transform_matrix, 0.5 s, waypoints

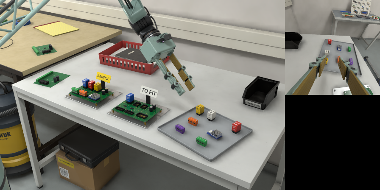R 891 -153 128, -15 -75 -64, -98 18 1, 50. Camera -171 -748 753, 70 53 -48, 60 -80 -3
matrix: -0.111 -0.983 -0.146 0.891 -0.632 0.183 -0.753 -0.153 0.767 0.009 -0.642 0.128; gripper: 0.050

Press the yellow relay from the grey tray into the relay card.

matrix: -0.133 -0.979 -0.155 0.915 -0.620 0.204 -0.758 -0.217 0.773 -0.005 -0.634 0.084
